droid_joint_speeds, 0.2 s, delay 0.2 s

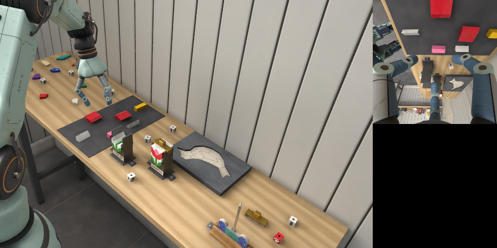R joints -34 24 96 -21 65 76, 412 207 144, 0 -32 -95, 87 -47 15, 74, tips 0 -45 146, 39 23 147, -39 23 147. Torso joints 275. Base. Camera -158 -640 820, 62 50 -61, 67 -74 8

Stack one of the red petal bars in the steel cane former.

[-0.24, 0.68, -0.66, -0.21, 0.47, 0.30, 0.48, 0.000, 0.000, 0.000, 0.000, 0.000, 0.000, 0.000, 0.000, 0.000, 0.000, 0.000, 0.000, 0.00]
